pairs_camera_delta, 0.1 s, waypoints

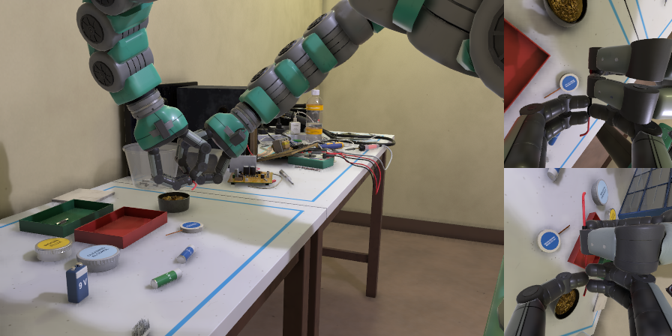R -130 13 933, -72 69 -10, -61 -70 -37, 0, tips 0 -8 129, 12 5 130, -12 5 130. L -111 25 887, 44 83 34, 84 -52 18, 0, tips 0 10 130, 12 -6 131, -12 -6 130. Camera 312, 1 -98 -22

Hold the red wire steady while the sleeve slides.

R: position x=+0 y=+1 z=+0 rotation rx=+0.2 ry=+0.2 rz=-0.4 grip=+1 thumb thumb_x=+0 thumb_y=+2 thumb_z=-1 index index_x=+0 index_y=-1 index_z=-1 middle middle_x=+0 middle_y=-1 middle_z=-1 | L: position x=-4 y=-3 z=+12 rotation rx=-0.1 ry=+0.1 rz=+0.5 grip=+1 thumb thumb_x=+0 thumb_y=-7 thumb_z=-4 index index_x=+0 index_y=+6 index_z=-4 middle middle_x=+0 middle_y=+6 middle_z=-3
